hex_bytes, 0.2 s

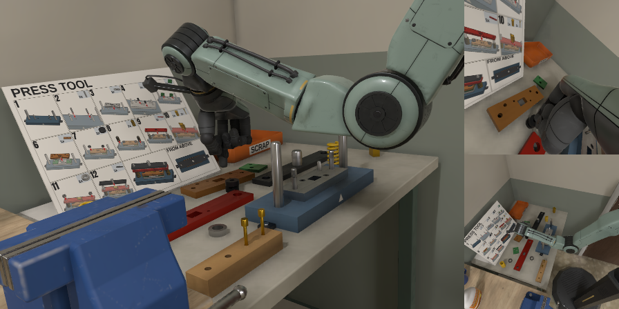R -35 230 876, 1 100 0, 46 0 89, 0, tips 28 52 97, 23 58 149, 7 53 90, -13 49 80. Base. Camera 306, -2 24 97, 100 8 0

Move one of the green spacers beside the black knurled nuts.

8477717FD7FD7FA63FFFF800800800800800800800800800800800800800800800
